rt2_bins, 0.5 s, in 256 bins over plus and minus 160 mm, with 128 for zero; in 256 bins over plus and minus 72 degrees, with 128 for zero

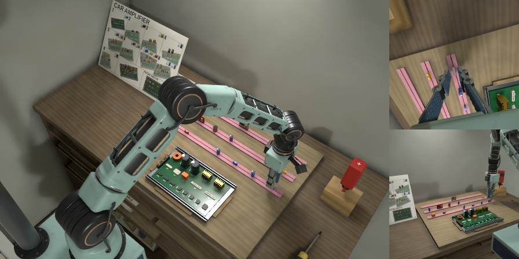R 568 -230 72, 0 0 -100, -100 1 0, 22. Base. Camera -132 -469 1170, 49 41 -77, 63 -77 0

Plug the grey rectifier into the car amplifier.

0 128 128 120 128 128 128 215 128 128 128
